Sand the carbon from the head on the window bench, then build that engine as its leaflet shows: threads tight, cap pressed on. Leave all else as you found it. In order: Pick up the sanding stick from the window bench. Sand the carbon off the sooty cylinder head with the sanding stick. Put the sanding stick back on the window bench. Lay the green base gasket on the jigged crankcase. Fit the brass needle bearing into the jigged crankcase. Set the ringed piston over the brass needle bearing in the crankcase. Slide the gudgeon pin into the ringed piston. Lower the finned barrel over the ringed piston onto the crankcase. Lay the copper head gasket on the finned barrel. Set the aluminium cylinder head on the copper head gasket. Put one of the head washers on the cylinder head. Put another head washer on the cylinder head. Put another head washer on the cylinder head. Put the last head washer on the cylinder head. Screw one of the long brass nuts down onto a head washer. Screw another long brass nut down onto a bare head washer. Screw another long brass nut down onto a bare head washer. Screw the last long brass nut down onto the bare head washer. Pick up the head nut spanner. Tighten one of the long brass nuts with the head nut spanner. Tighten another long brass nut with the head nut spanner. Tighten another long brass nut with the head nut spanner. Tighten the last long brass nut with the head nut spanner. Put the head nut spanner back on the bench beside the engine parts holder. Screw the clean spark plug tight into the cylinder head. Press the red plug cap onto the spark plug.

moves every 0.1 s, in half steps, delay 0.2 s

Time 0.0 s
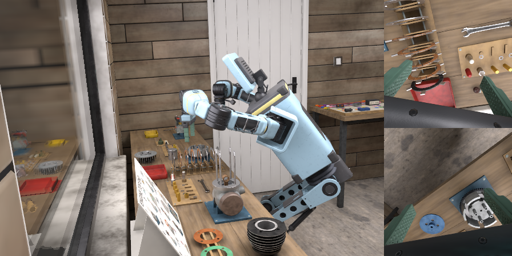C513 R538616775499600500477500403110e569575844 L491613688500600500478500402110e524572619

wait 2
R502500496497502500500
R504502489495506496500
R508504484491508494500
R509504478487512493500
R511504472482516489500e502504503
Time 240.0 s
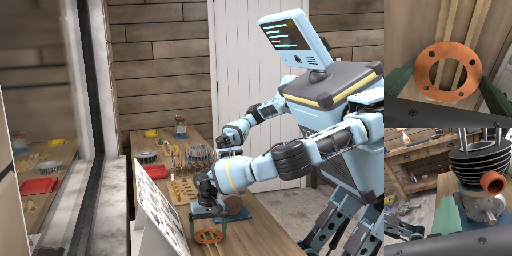C513 R541625614517517403402500482000e584591719 L507663532500600500402500482104e567581492

R467446525 L499460443500500500497
R452424536 L499442416500500500497
R445412540 L502432403502500499497e527458437
R446414538 L501428396500500500497e530454440
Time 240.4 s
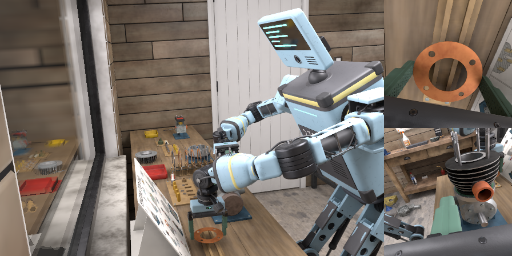C513 R536616618517517403402500483000e583588720 L507657524500600500402500482104e569578488

R455424534 L500428397499500498497
R463440528 L500434407500500500497
R475460519 L502446420500500500497
R486478511 L500458437499500498497
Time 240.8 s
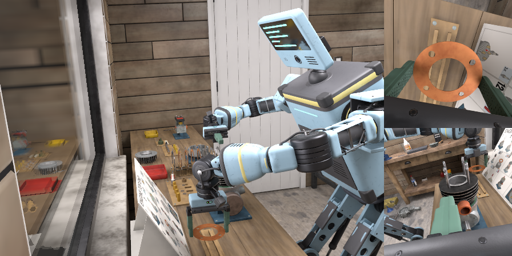C513 R526599626517518403402500482000e581582721 L507641501500600500402500482104e576569475

L499468456500500500497
L500484477500500500497
hold
L500500500
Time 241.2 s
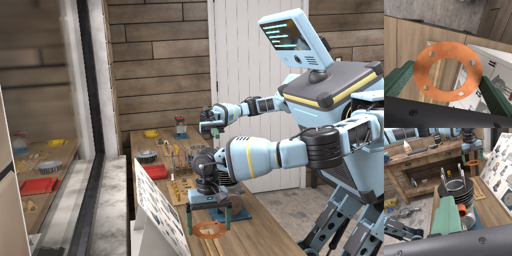C513 R523595628517517403402500482000e580581721 L507633489500600500402500482104e580565469

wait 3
R499500498
hold
R499500498
hold
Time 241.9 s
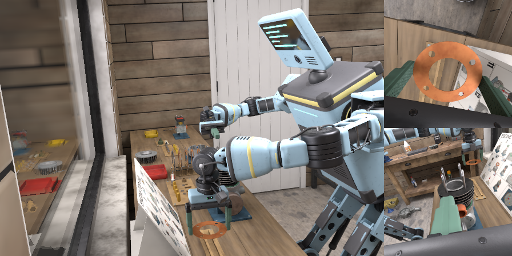C513 R523595628517517403402500482000e580581721 L507633489500600500402500482104e580565469

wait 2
B500498501
B500496502
B500493503
B500490504
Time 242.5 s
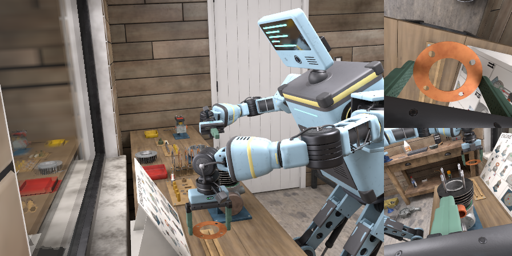C513 R523595628518517403402500482000e580582721 L507633489500600500402500481104e580565469

B500486506
B500483507
B499481508
B499479509
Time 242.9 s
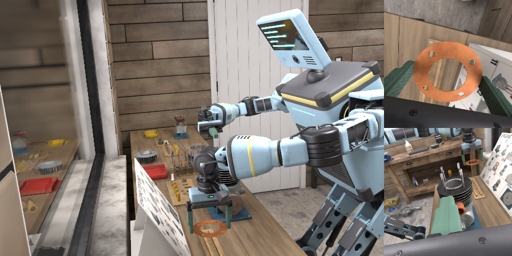C513 R521595631519517403402500481000e577582724 L508633492500600500402500480104e581565472

B500476511
B500474512
B500472512
B500469513
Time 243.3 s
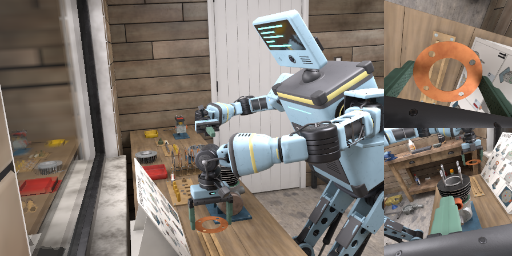C513 R518595637522517404403500478000e572582731 L509633497500600500403500477104e583565480

B500467514
B499466515
B499465515
B500464516
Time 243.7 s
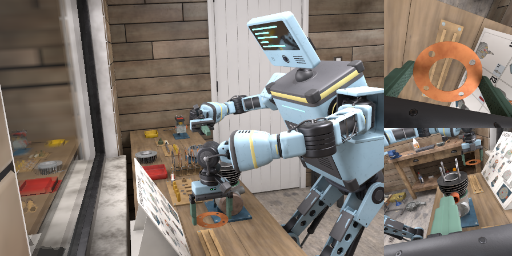C513 R513595645526517405404500474000e563582742 L510633505500600500404500473104e584565490

B500463516
B500462516
B500461517
B500461517
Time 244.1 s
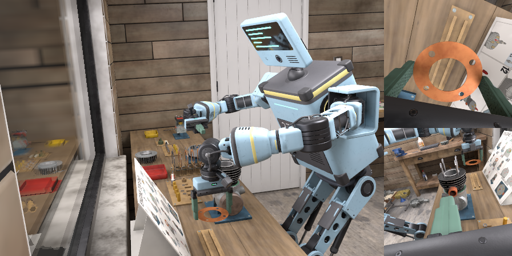C513 R508595655531517406405500469000e553582753 L511633515500600500405500468104e586565503

B500461517
B500462517
B500462517
B499463516
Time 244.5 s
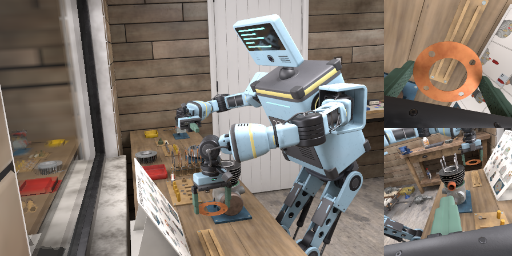C513 R501595664535517408407500464000e540582765 L511633525500600500407500463104e587565517

B499464515
B500464515
B500466515
B500468514
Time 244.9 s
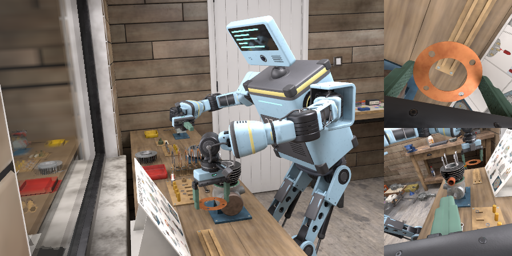C513 R494595673540517410409500459000e528582776 L511633534500600500409500459104e587565531

B500470513
B500472512
B500474511
B499476510
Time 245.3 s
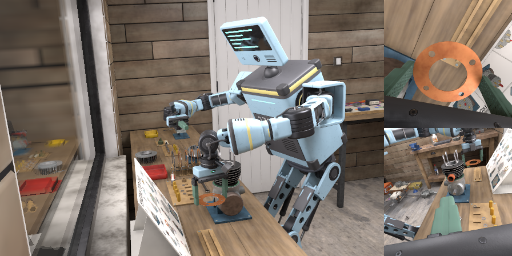C513 R487595680544517412410500456000e517582784 L511633542500600500411500455104e587565542

B499478510
B500481509
B500484507
B500487505
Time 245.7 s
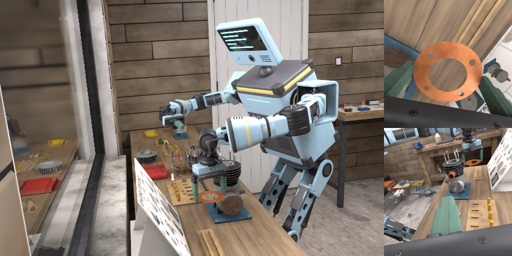C513 R483595686547517413412500453000e509582791 L511633549500600500412500452104e586565551

B500490504
B500493503
B500496502
hold
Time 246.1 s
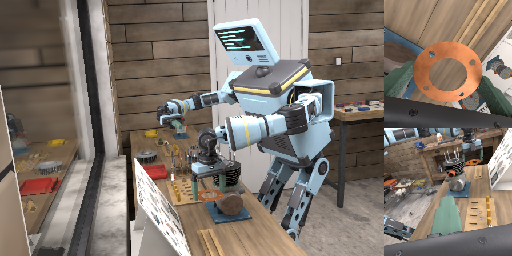C513 R480595688548517414413500451000e504582794 L510633552500600500413500451104e586565556

hold
hold
hold
L503472500500502500500
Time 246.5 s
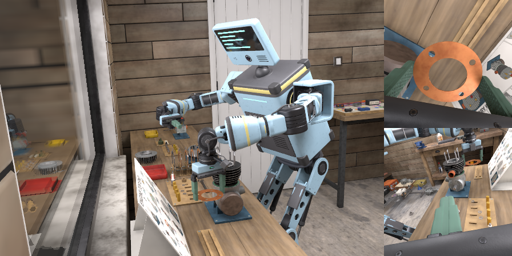C513 R480595688548517414413500451000e503582795 L510633552500600500413500451104e586565557

L510442500500504500500
L524418502500508500500
L538408504500514500497
L543402510500516500500e545454483
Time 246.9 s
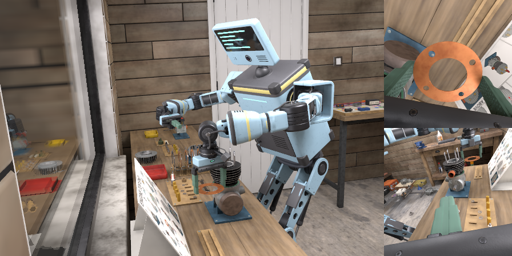C513 R480595688548517414413500451000e503582795 L512625552500600500412500453104e587563556

L544402522500516500500e547452486
L543408540500518500500e538456491
L539418561502518499500
L530442583502518499500
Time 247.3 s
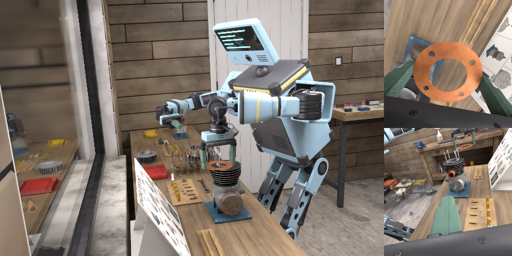C513 R480595688548517414413500451000e503582795 L521603555499600499407499463104e597553552

L523470596502516499497
L518494592502514499500
L513510580500512500500e491496504
L508520557500510500500e494500502
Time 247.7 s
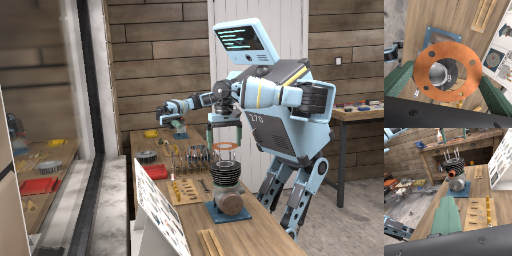C513 R480595689548517414413500451000e503581795 L527592573499600500403499476104e601547552

L504522535e496502501
L502514516503502500500e497506500
Le502504499
hold
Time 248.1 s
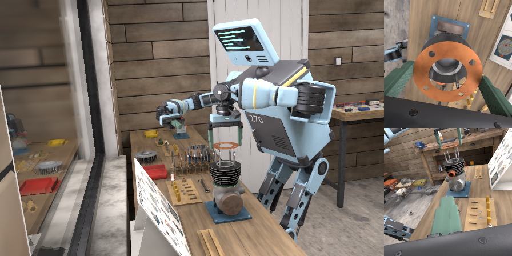C513 R480594689548517414413500451000e503582795 L529596584499600500402499482104e599547552

hold
L498504504
L498512507499498498500
L498516507
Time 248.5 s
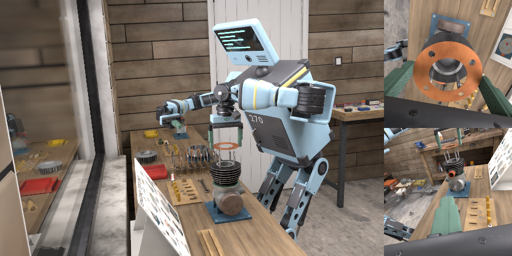C513 R480595688548517414413500451000e503582795 L529597584499600501402499482104e599548552

L498514507500498500497
L498512504
L498510501
L500510500
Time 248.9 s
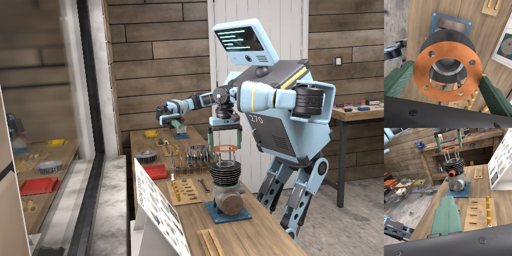C513 R480595688548517414413500451000e503582795 L529600586500600500402500481104e598549552

L500510500
L500514500
L500520500
L502530499
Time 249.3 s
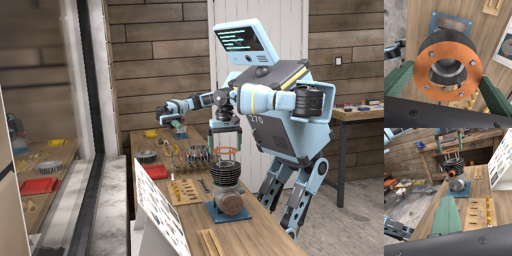C513 R480595688548517414413500451000e503582795 L528602586499600500402499481104e598550552

L499540498
L499542498
L500538500e497512500
L500528500e500504500
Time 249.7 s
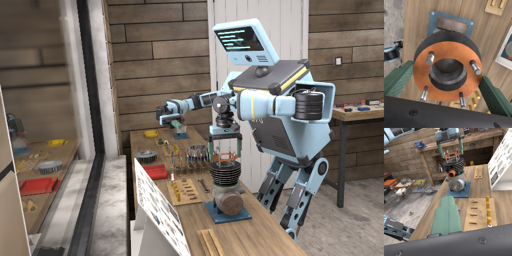C513 R480595688548517414413500451000e503582795 L528610586500600500402500481104e598553552

L500518500
L500508500
hold
hold
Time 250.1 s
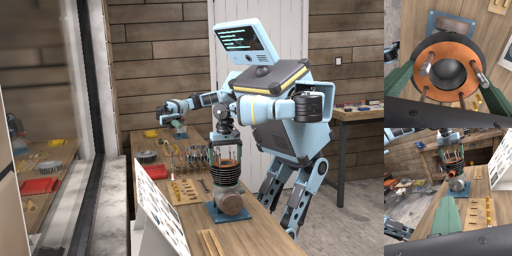C513 R480595689548517414413500451000e503581795 L528615586499600500402500481104e597555552

R481514525504496522540 L500500500498500501510
R457530553507490545540 L500496500
R441540575509482561540 L501476502500500500500
R431548588513474573540 L500454500
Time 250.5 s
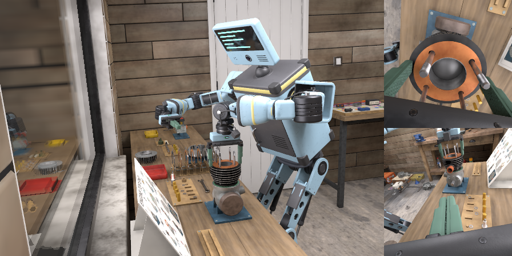C513 R477597692547524415414491449007e503581795 L528615586499600500402499481110e597555552

R426550594515468576540 L500444500
R424552595516464573540 L500444500
R423552597518458569528 L500452500
R424552598521452567500 L500464500
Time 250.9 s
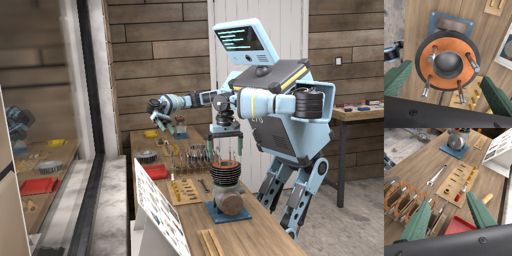C513 R461607711541556428442456432065e503579795 L529605586499600500402499481110e598552552

R422550599524446565500e484498482 L500482500
R421548598525444559500e483496481
R420546599528440554500e483500478 L500500500
R421548601530436550500e483500478
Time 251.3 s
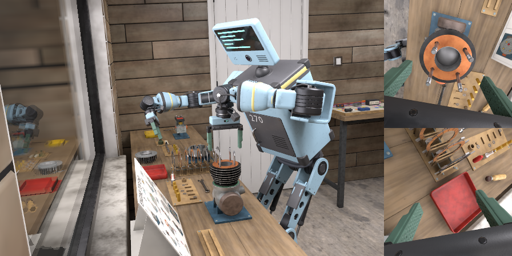C513 R444618733528583452495451413086e500579792 L529599586499600500402499481110e598549552

R422546599534434545500
R423544597536436538500
R433544584533444530500
R450544563526456521500
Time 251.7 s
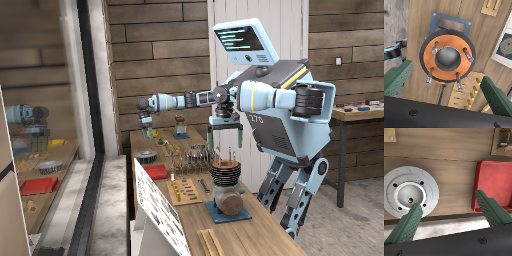C513 R427628755511598482550479416086e496579787 L529599586499600500402499481110e598549552

R471546535516474511500
R487546510506490505500
R497530500
hold
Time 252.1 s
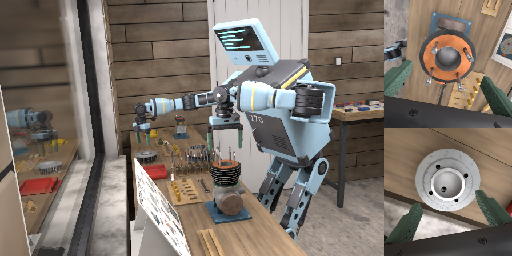C513 R418638766501600499572499431086e493581782 L529599586499600500402499481110e598549552

hold
hold
R507522502500502500496
R512544506500504500500
R512544506
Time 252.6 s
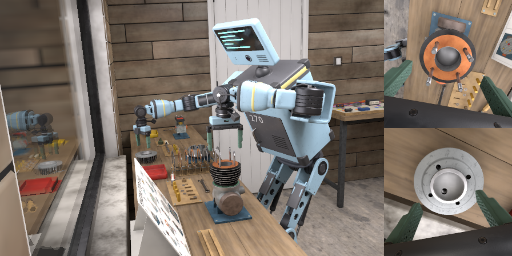C513 R418640766500600500573500431086e493582782 L529599586499600500402499481110e598549552

R507530502
R503522500
R502520499
R500512500
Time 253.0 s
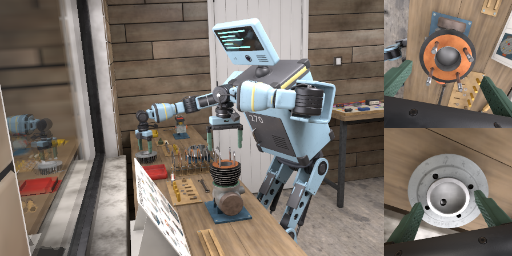C513 R420649767500600500571500430082e495585783 L528599586499600500402499481110e598549552

hold
hold
R500502500500500500460
R500502500501500502460
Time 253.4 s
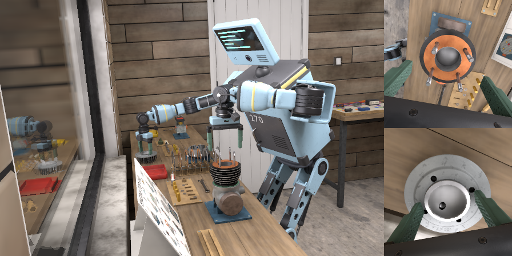C513 R420651767500600500571500430082e495586782 L529599586499600500402499481110e598549552

R500502500501500502460
R500502500500500500460
R500502500500500500490
R500502500500500500490
R500502500500500500490
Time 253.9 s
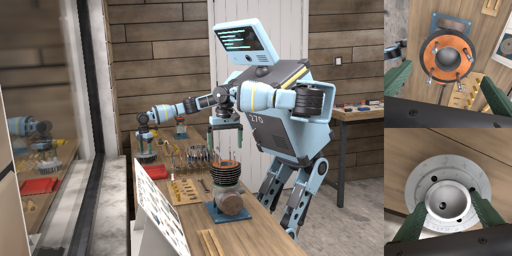C513 R420651767500600500571500430071e495586783 L529599586499600500402499481110e598549552

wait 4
R502470499 L502490503531490504500e530512487
R504440492497502500500e503472518 L506478505564480509500e560530477
R517416469492506499500e509464526 L511468502584476509500e569544475
R532412450485508497500 L510464500592476508500e565552480
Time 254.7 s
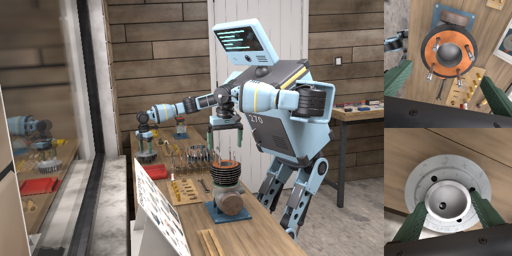C513 R420648767500600500571500430071e495585784 L529597587497599515403501476110e600550551

R540420440479508496500 L508462501594476504500e557556486
R541424436479508496500 L508456501596480500500e540556492
R545428430480508493500 L509454496596484494500e530554497
R545434428480508493500 L511454492592488492500
